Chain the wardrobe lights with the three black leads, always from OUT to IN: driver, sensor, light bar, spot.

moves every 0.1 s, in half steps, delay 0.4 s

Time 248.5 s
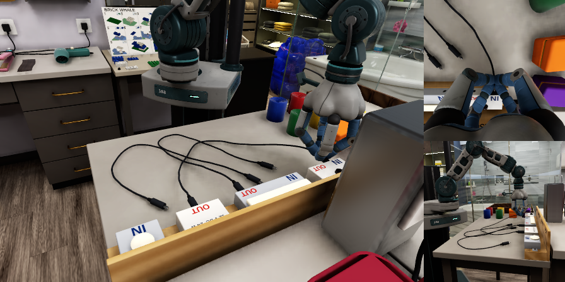C531 R566574367502600497595497470004t500491652i509500653m500514655r486500655e515475409

R504500493
R504500493
hold
R503500495
hold
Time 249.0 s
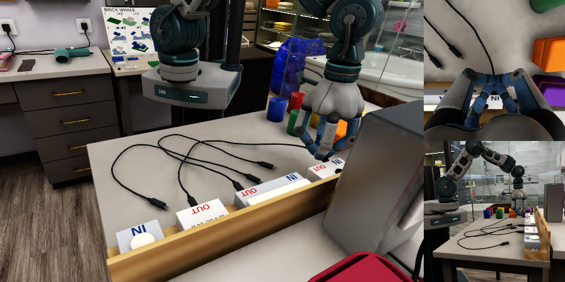C531 R565574367502600496595497470004t500491652i509500653m500514655r486500655e514475409

hold
R503498495
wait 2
R505498496
hold
R505500496
hold
R503500495
R501500494
hold
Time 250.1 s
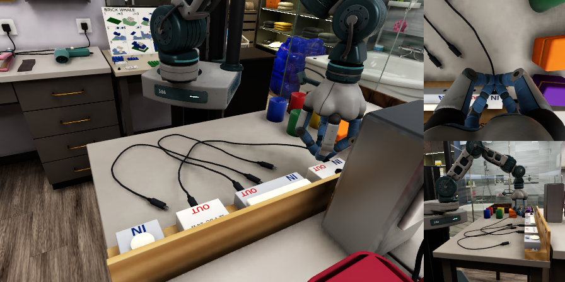C531 R566574366501600497595498470004t500491652i509500653m500514655r486500655e515475408

R501498494
hold
hold
R503500495
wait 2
R504500493
R505500491
R507500488
R505500487
R506500485
R508500482
R509500480
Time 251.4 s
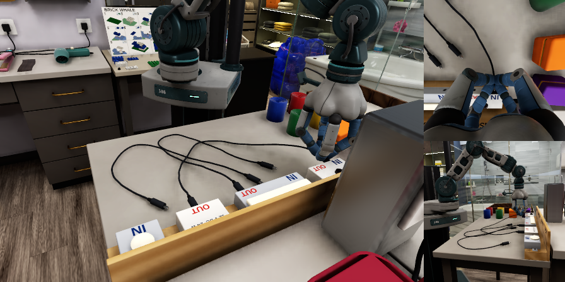C531 R566574366501600497595498470004t500491653i509500653m500514655r486500655e515475408

R510500478
hold
hold
hold
hold
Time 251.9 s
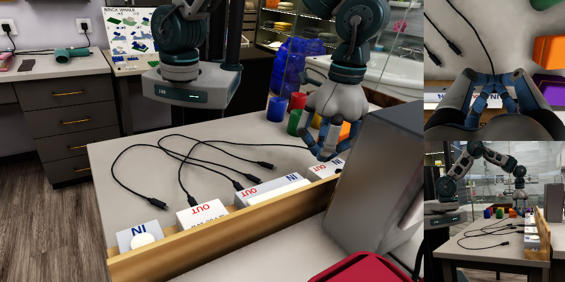C531 R566574366501600498595499470004t500491653i509500653m500514655r486500655e516476407

hold
R508498482
R509500480
R510500478
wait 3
R506498485
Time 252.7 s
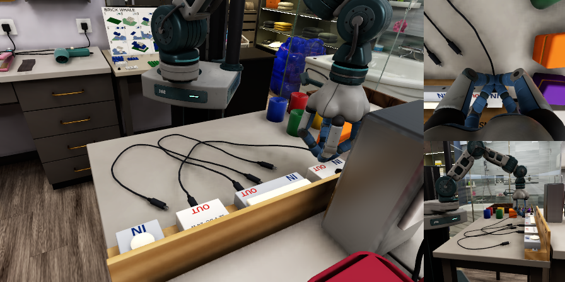C531 R566574365501600498595499470004t500491653i509500653m500514655r486500655e517477407

R505498491
R502498497
R500498500
R499498502
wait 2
R500498500
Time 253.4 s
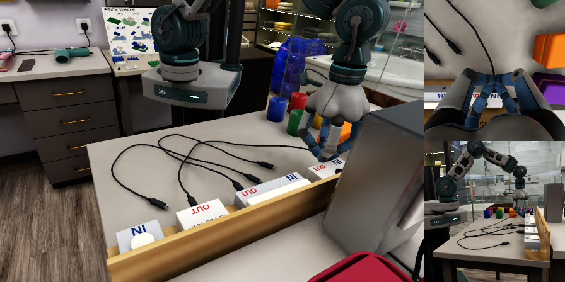C531 R566574365501600497595498470004t500491653i509500653m500514655r486500655e516476408

Rr530500480
R501498498t500508495i484500489m500478486r522500486
R500496500t500498501i498500499m500493496r507500496
R498488503t500491505i509500504m500504502r496500502
R496478507t500484505i517500505m500511502r489500502
R493468512t500483504i519500505m500514503r485500503
R493466512t500491501i511500502m500510501r490500501
R494472510m500504500
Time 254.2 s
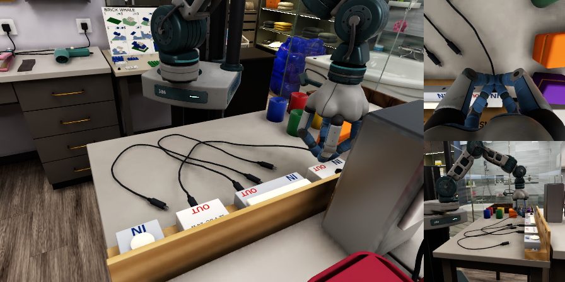C531 R566574365502600496595497470005t500490653i509500653m500514655r486500655e515476408

R496480507
R498490503i499500500r501500500
hold
hold
hold
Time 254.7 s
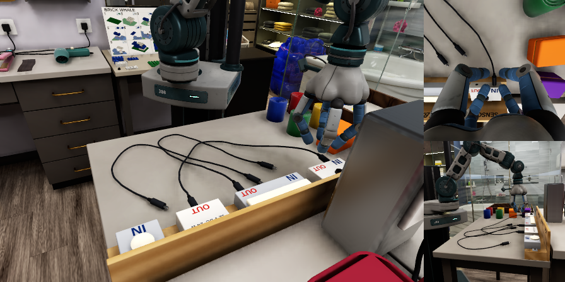C531 R565566368502600496595497470034t500473658i527500658m500527657r473500657e512472411

hold
R483500502500490500500
R463500504502480501500
R441498506502470501500
R427500507502462501500
R415500507503454504500
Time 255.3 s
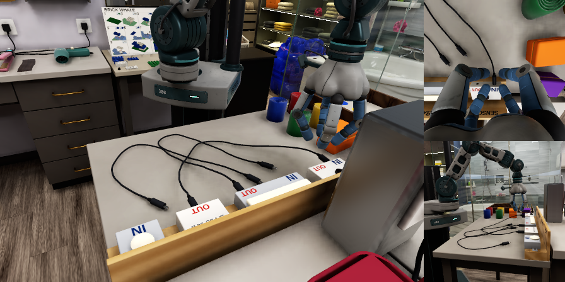C531 R565565368502600496596497471034t500473658i526500658m500526657r474500657e512472412

R410502509503450504500
R418510507503454502500
R434518504503460502500
R462530499501472503500
R490536494501484503500
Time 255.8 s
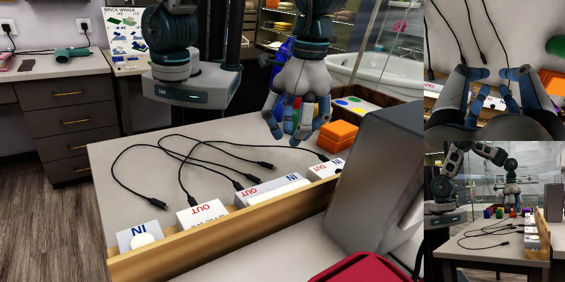C531 R546565370501600498600499505034t500473658i526500658m500526657r474500657e499468414

R503532495
R507522495
hold
R501502498
hold
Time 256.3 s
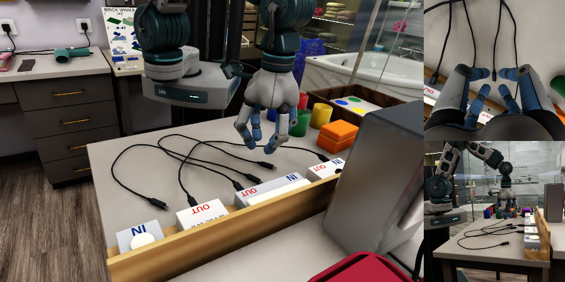C531 R535572370500600500595500532034t500473658i526500658m500526657r474500657e492467414

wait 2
R500512500
R500526500
R500530500
R498528499
R497522501
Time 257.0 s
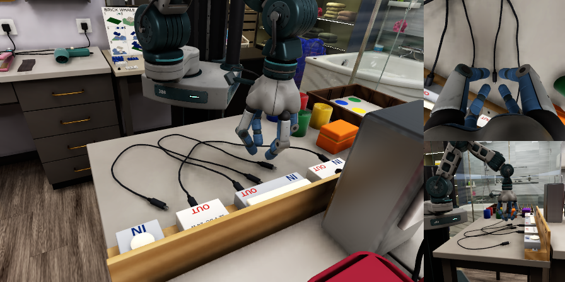C531 R536574370500600500595500531034t500473658i526500658m500526657r474500657e494468412

R500518500
R500512500
R500510500
hold
hold
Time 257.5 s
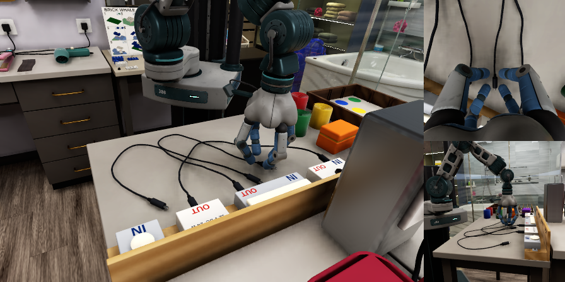C531 R535581369500600500595500531034t500473658i526500658m500526657r474500657e496471409

hold
hold
hold
hold
R501500503
hold
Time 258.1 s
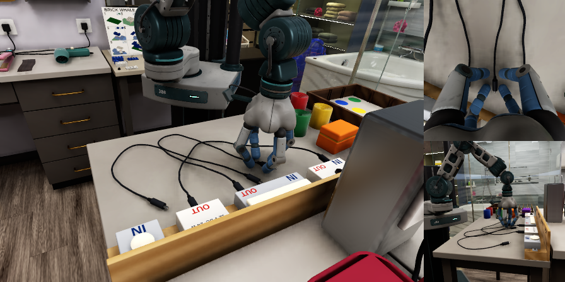C531 R535583369500600500595500531034t500473658i526500658m500526657r474500657e497471409

hold
Rt500506500i494500500m500495501r506500500
Rt500511500m500489501r510500500
Rt500505500i494500500m500490500r505500500
Rt500506500i494500500m500494500r505500500
Rt500503499i495500498m500496498r504500498
Rt500509495i487500493m500487492r514500493
Rt500513492i480500487m500478486r522500487
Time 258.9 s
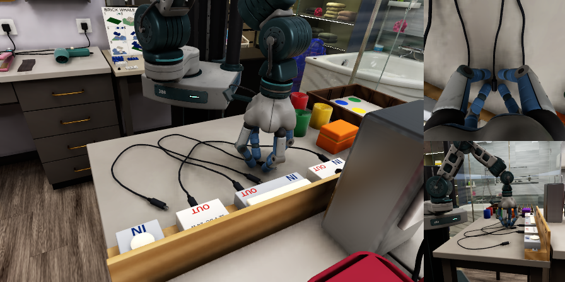C531 R535583370500600500595500531025t500479658i522500658m500522658r479500658e497471409

R501500498t500508495i487500492m500484490r516500491
R503502499t500501499i497500498m500492496r509500495
R503502499t500502499i496500498m500491495r510500495
R504502497i495500497m500490494r511500494
Rt500504498i494500496m500488493r512500493
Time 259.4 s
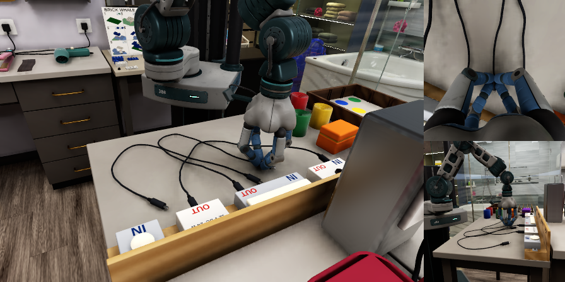C531 R536583370500600500595500531006t500489654i510500653m500514655r485500656e497471409

Ri493500496m500487493r513500493
Rt500505497i492500495m500486492r514500492
Rt500506497i490500495m500485492r515500491
Ri489500494m500484491r517500491
Rt500507496i488500493m500483490r518500490
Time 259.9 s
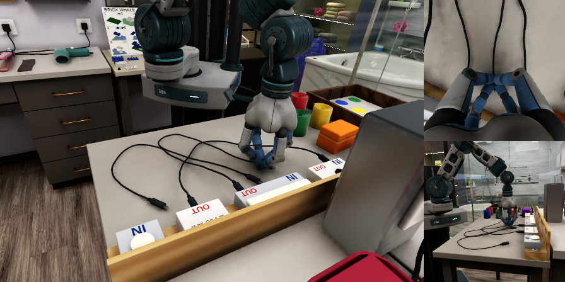C531 R536583370499600500595500531006t500489654i510500653m500514655r486500655e497471409

Rt500508495i487500492m500482489r519500489
R503500499t500509495i486500491m500481488r520500488
R503494499498502499500i485500491m500480488r521500487
R504488500498504499500t500510494i484500490m500479487r522500486
R507480499500510500500t500511493i483500489m500478486r523500485
R515476497500520500500i482500488m500477485r524500484
R526478494500530500500t500512492i481500487m500476484r525500483
R532480495500538500500t500513492m500475483r526500483
R537482496500542500500i479500486m500474483r527500482
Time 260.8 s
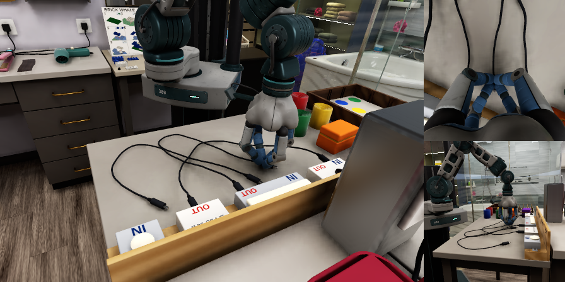C531 R536582369500600500595500530006t500489654i510500653m500514655r486500655e497471409

R536484493498542499500t500514491i479500485m500473481r528500481
R533486494498540499500t500515490i478500484m500472480r529500480
R530488492499534497500
R526490490501528498500
R523494488500520500500
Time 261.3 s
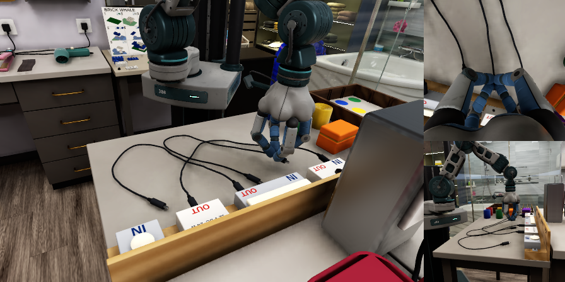C531 R543576368500600500600500501006t500489654i510500653m500514655r486500655e501470410

R516500488500512500500
R509502489
hold
hold
hold
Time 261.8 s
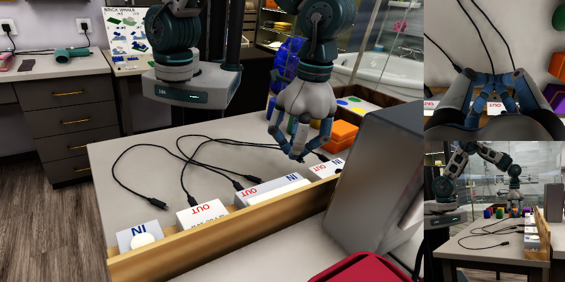C531 R551573366500600499596499472006t500489654i510500653m500514655r486500655e506472409

hold
hold
R504500493505500503500
R508500486510500506500
R510500483510500506500
R507500488
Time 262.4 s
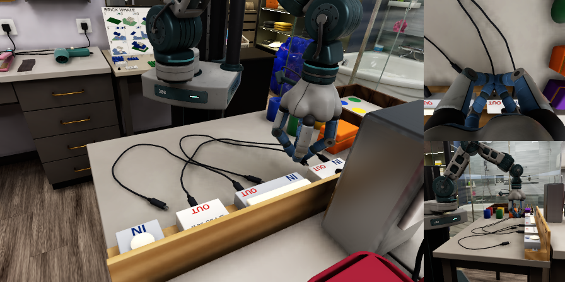C531 R553574364501600499595499470006t500489654i510500653m500514655r486500655e507472408

R505498491502500501500
R505498491
R505500491
R504500493
hold
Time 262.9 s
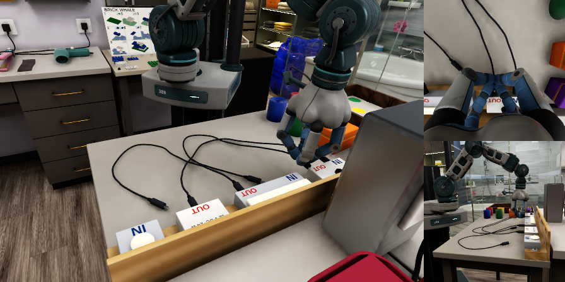C531 R554574361497600505595504470006t500489654i510500653m500514655r486500655e511476404

hold
hold
R504500493
R506500490
R507500488
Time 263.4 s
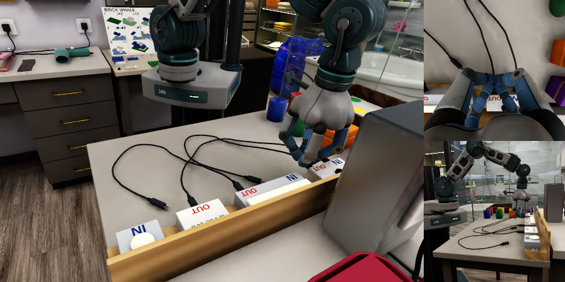C531 R555573360496600506595505470006t500489654i510500653m500514655r486500655e512477403

R507500488
R508500486
R509500484
R511500481
R510500483i477500483r529500479
hold
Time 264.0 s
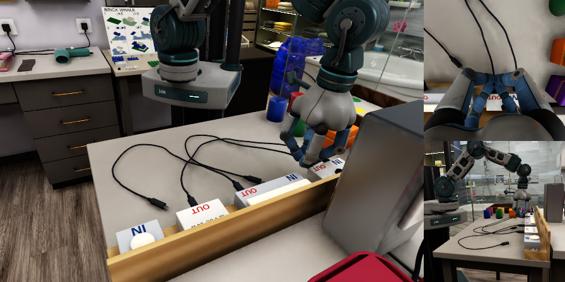C531 R555573360496600507595506470006t500489654i510500653m500514655r486500655e513478402

Rm500471479
hold
R509498484
hold
hold
R506498490
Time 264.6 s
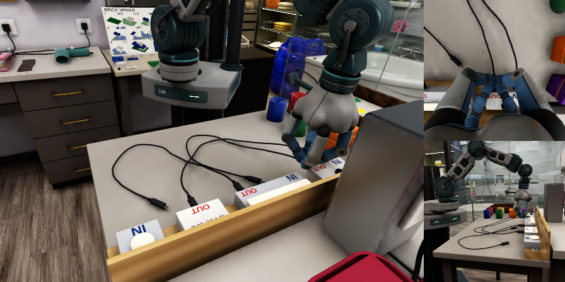C531 R556574359496600507595506470004t500490653i508500651m500514655r486500655e513479401

R504498493
R501498498
R500498500
R499498502
Ri479500485
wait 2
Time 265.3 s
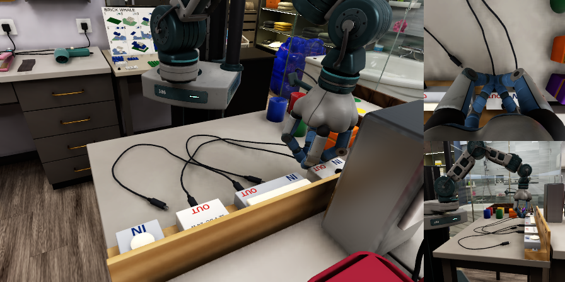C531 R556574359496600506595505470004t500490653i508500651m500514655r486500655e513478402

R500498500
hold
R501498498t500508495i486500491m500478486r522500486
R500496500t500498501i500500501m500493496r507500496
R498488503t500491505i510500506m500504502r496500502
R496478507t500486504i517500505m500512502r488500502
R494468510t500487503i515500504m500515502r486500502
R493466512t500492501m500510502r490500502
R494472510m500503501r496500501
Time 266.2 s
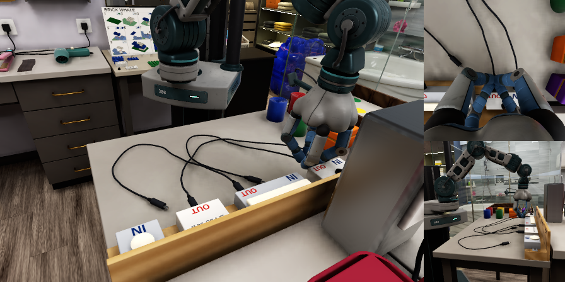C531 R556573359497600506595505470007t500488654i509500653m500514655r486500655e513478402

R495480509
R497490505i501500500r501500500
R499496502
hold
hold
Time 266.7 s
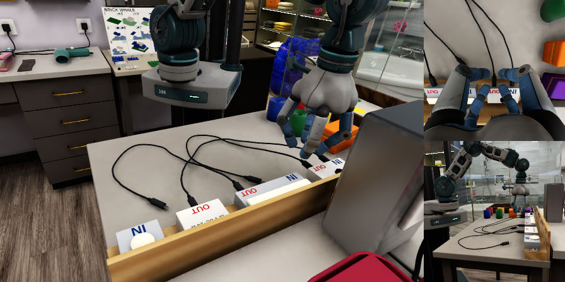C531 R554566361497600505595505470033t500474658i525500657m500527658r473500658e509474405

hold
R483502497500490500500
R463504497498478499500
R442504497497468498500
R429504496497460498500
R416506494497452496500
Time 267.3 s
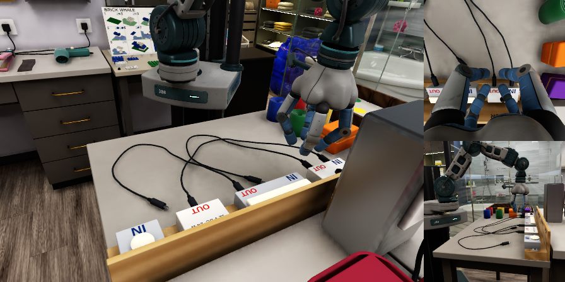C531 R554565362497600506596505471033t500474658i526500657m500526658r474500658e509473406

R410506493497450496500
R414506493497452496500
R427510496498458499500
R445516496498468499500
R458520497499476497500
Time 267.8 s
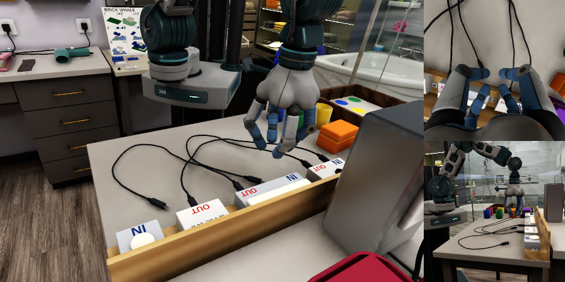C531 R536567360498600502600502506033t500474658i526500657m500526658r474500658e497470408

R475520500500486500500
R489518499
R500510500500500500500
R500502500
hold
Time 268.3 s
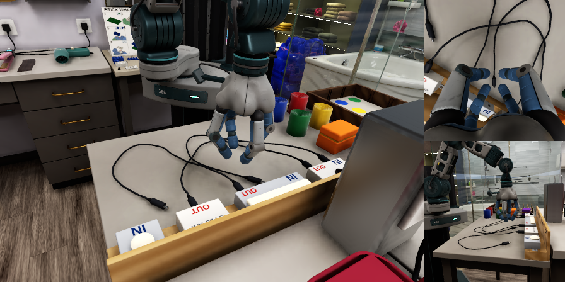C531 R520570359500600500593500537033t500474658i526500657m500526658r474500658e485468410

R500500500
hold
hold
hold
R500514500500504500500t500502499i497500499m500496498r504500498
R502530501500508500500t500506498i491500497m500490496r510500496
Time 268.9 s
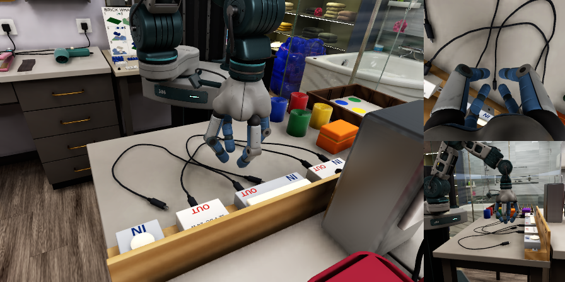C531 R519572359500600500592500538033t500474658i526500657m500526658r474500658e485468409

R502538501500508500500t500503499i496500498m500495498r505500498
R501536503500506500500t500505498i492500497m500491497r509500497
R499528502500504500500t500498501i504500502m500505502r495500502
R500522500
R500516500
R500512500
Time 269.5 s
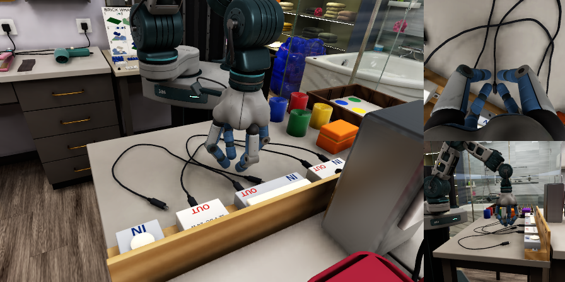C531 R519578359500600500594500534022t500478656i520500656m500519655r481500655e487470407

hold
hold
Rt500504500i495500500m500496500r504500500
hold
Rt500504500i495500500m500496500r504500500
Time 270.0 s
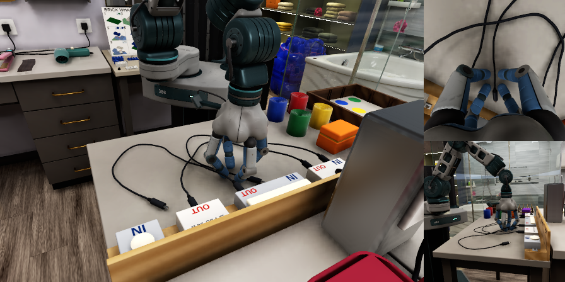C531 R519583359500600500595500532028t500476657i524500657m500524657r476500657e488472405

Rt500504500i495500500m500496500r504500500
Rt500504500i495500500m500496500r504500500
Rt500504500i495500500m500496500r504500500
Rt500504500i495500500m500496500r504500500
Rt500504500i495500500m500496500r504500500
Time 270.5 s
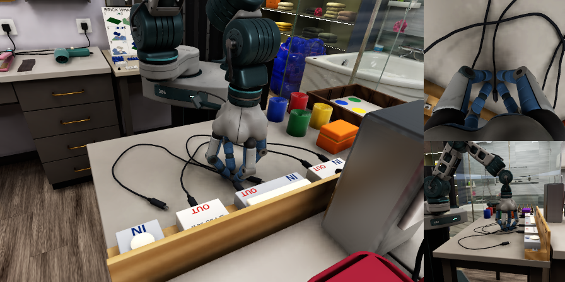C531 R519584359500600500595500532021t500480657i519500658m500520657r480500657e488472405

Rt500504500i495500500m500496500r504500500
Rt500504500i495500500m500495500r505500500
Rt500505500i494500500m500495500r505500500
Rt500505500i493500499m500495500r505500500
R500502500498502499500t500506500i492500499m500494500r506500500
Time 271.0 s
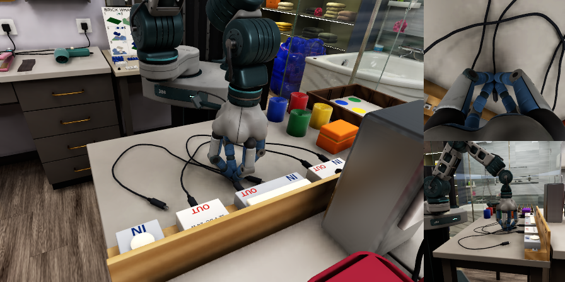C531 R519583359500600500595500532009t500487657i512500658m500515657r486500657e488472405

R503504506498512499500t500508499i491500498m500493499r507500499
R508504514500524500500t500509498m500491498r508500498
R513504521502532501500t500509497m500490497r510500497
R514506524500536500500t500514493i483500491m500484492r516500492
R513506526500534500500t500527483i464500475m500465476r535500476
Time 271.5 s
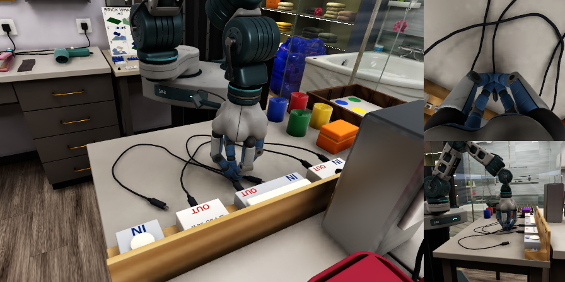C531 R519583360500600500595500531004t500489660i510500660m500512660r488500659e488471405

R512506523500530500500t500537472i450500455m500452457r548500457
R511504518500524500500t500539469i448500450m500449452r550500452
R507504513503516499500t500537471i450500452m500451453r549500453
R505504507503508499500t500528479i460500466m500462467r538500467
Rt500506493i487500487m500487488r512500488
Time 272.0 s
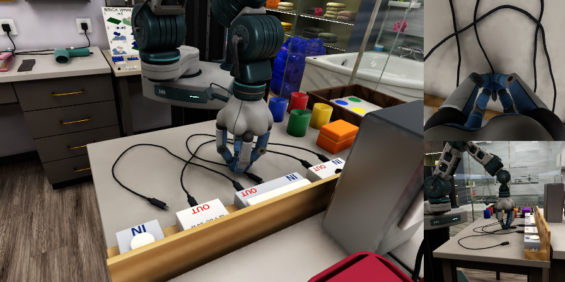C531 R522583365500600499600500502000t500491660i508500660m500510660r491500660e490470408

Rt500491497i509500496m500508497r492500497
Rt500490499i511500498m500510499r490500499
Rt500492500
hold
Rm500502500
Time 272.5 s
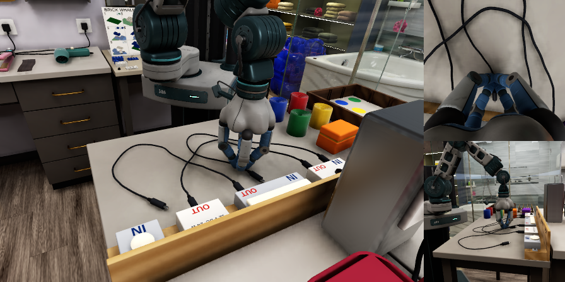C531 R524583367500600500600500491001t500490658i509500658m500510658r490500658e490469409

R500498500r499500500
R500488500
R499478502t500494500i506500500m500506500r494500500
R499476502t500493500i507500500r493500500
R500482500
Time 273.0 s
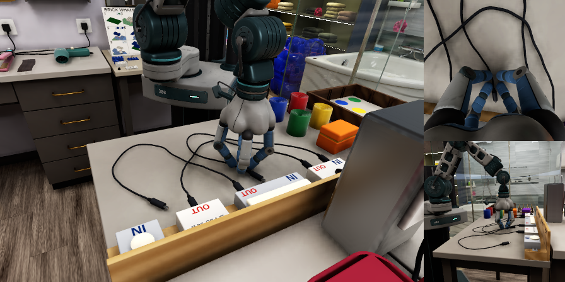C531 R524583367500600500600500492019t500481657i519500657m500519658r481500657e491470408

R501490498i503500500m500503500
hold
hold
hold
hold
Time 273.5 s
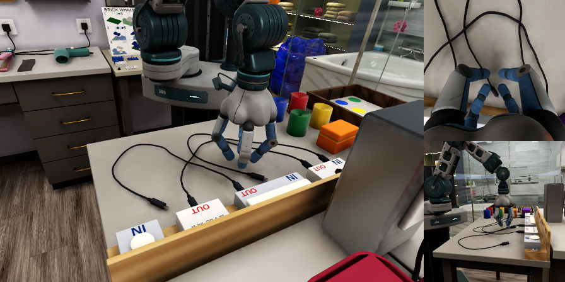C531 R524579367500600500600500491031t500475657i525500657m500525657r475500657e489468411

R503500495500490500500t500502499i496500499m500496499r504500499
R507500488500480500500t500509496i486500494m500486494r514500494
R510502483500472500500t500504499i494500498m500494498r506500498
R512502479500468500500t500509496i485500493m500485493r515500493
R511502481500468500500t500498501i501500501m500501501r499500501
R510504483498470499500t500504498i492500497m500492497r508500497
R509506484498472499500t500494503i510500505m500510505r489500505
